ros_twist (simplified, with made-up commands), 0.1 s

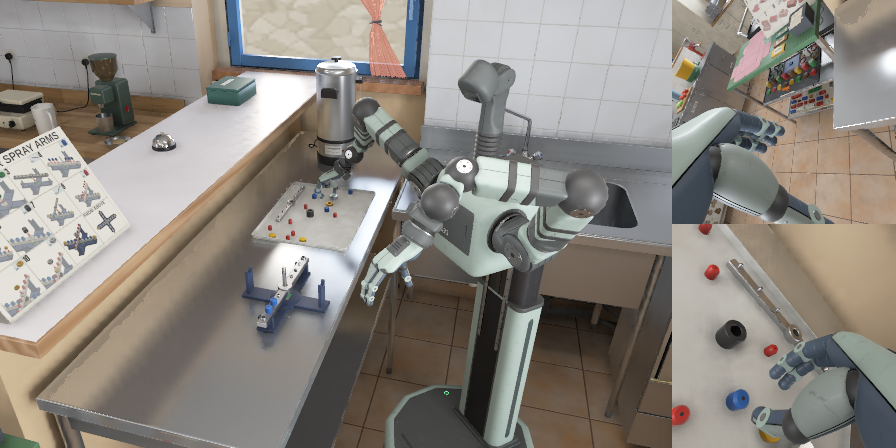R 187 -688 66, 1 0 -100, 74 -68 0, 27, tips 13 19 104, 20 59 105, 5 59 105, -8 34 55. L 494 266 354, 0 0 -100, -100 0 0, 81, tips 13 10 103, 18 -89 104, 3 -89 105, -11 -90 102. Base. Camera 975 1039 1005, -38 -79 -49, -90 43 0

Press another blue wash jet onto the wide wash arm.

right_twist: {linear: {x: 0.000, y: 0.000, z: 0.000}, angular: {x: 0.00, y: 0.00, z: 0.00}}
right_gripper: {position: 0.027}
right_thumb: {thumb_x: 0.000, thumb_y: 0.000, thumb_z: 0.000}
right_index: {index_x: 0.000, index_y: 0.000, index_z: 0.000}
right_middle: {middle_x: 0.000, middle_y: 0.000, middle_z: 0.000}
right_ring: {ring_x: 0.000, ring_y: 0.000, ring_z: 0.000}
left_twist: {linear: {x: 0.000, y: 0.000, z: 0.000}, angular: {x: 0.00, y: 0.00, z: 0.00}}
left_gripper: {position: 0.081}
left_thumb: {thumb_x: 0.000, thumb_y: 0.000, thumb_z: 0.000}
left_index: {index_x: 0.000, index_y: 0.000, index_z: 0.000}
left_middle: {middle_x: 0.000, middle_y: 0.000, middle_z: 0.000}
left_ring: {ring_x: 0.000, ring_y: 0.000, ring_z: 0.000}
cmd_vel: {linear: {x: 0.000, y: 0.000}, angular: {z: 0.00}}
